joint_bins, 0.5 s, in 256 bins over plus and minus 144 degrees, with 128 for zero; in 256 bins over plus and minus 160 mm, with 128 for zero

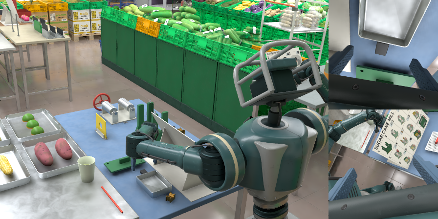R joints 28 81 35 137 -51 83 35, 265 -220 1322, 47 63 -62, 58 -75 -33, 110. L joints 82 25 -100 67 -99 68 -134, 599 156 929, 18 0 -98, 0 100 0, 110. Torso joints 478. Base. Camera -675 911 1861, 76 -51 -40, -55 -84 3

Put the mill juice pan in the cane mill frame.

128 128 128 128 128 128 128 255 123 124 127 120 127 124 125 130 128 128 128 128
